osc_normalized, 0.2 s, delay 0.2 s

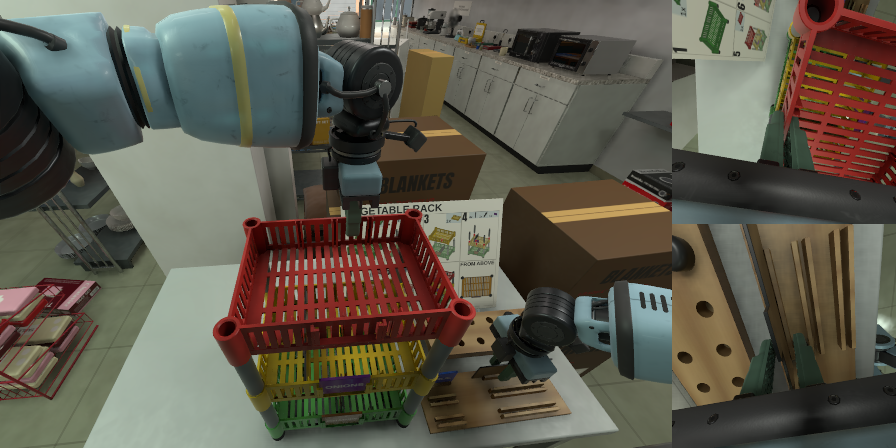R 354 -394 47, 0 0 -100, -100 2 0, 22. L 475 -78 382, -1 0 -100, -100 4 1, 4. Base. Head -7 40. Camera 156 -11 658, 76 -10 -64, -13 -99 0

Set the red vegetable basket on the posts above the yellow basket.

[0.000, 0.000, 0.000, 0.000, 0.000, 0.000, 1.00, 0.001, 0.000, 0.000, 0.000, 0.011, -0.002, 0.18, 0.000, 0.000, 0.000, 0.000, 0.000]
